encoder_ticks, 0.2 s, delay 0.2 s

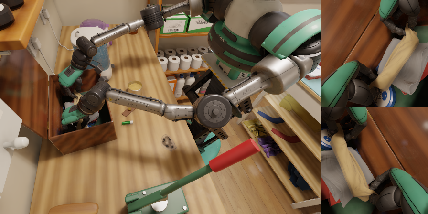R joints 69 18 -67 49 55 -49 2, 689 -117 58, 6 -12 -99, 89 46 0, 0, tips 15 41 124, 23 55 125, 6 55 125, -10 43 57, -22 41 51. L joints 62 11 -55 53 36 -56 12, 676 66 58, 5 11 -99, -93 38 -1, 0, tips 16 -43 122, 21 -57 125, 4 -56 124, -13 -53 122, -27 -55 109. Torso joints 324. Base. Camera 546 459 614, -28 -57 -78, -94 33 10
2834,2251,1282,2611,2670,1485,2069,0,15,41,124,23,55,125,6,55,125,-10,43,57,-22,41,51,2758,2173,1421,2652,2456,1410,2180,0,16,-43,122,21,-57,125,4,-56,124,-13,-53,122,-27,-55,109,324,0,0,2048

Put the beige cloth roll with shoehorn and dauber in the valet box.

2833,2250,1282,2610,2669,1486,2069,5,15,36,124,23,59,125,6,60,125,-10,40,61,-21,39,55,2757,2173,1421,2653,2456,1410,2180,0,15,-38,123,21,-58,124,4,-60,125,-13,-60,122,-28,-61,109,324,0,0,2048
